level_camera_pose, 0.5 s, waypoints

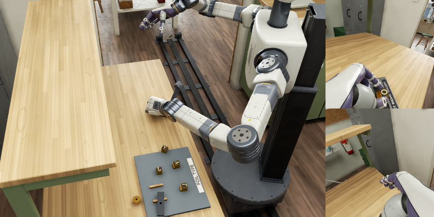R -54 738 1382, -43 64 -64, -80 6 60, 96, tips 15 -12 123, 21 106 124, 4 106 125, -13 107 122, -28 104 102. L -12 965 1117, 19 71 68, 94 6 -33, 6, tips 15 -32 125, 15 -61 126, 7 -45 63, -10 -42 56, -22 -42 51. Base. Camera 1004, 0 66 75, 100 0 0
R487685596457564436420506560096t500500500i500500500m500500500r500500500l500500500 L497741529519571568594506467006t500500500i500500500m500500500r500500500l500500500 B500500500

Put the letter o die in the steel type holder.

L497743529522561576595506468000t501484495i503516495l501501501
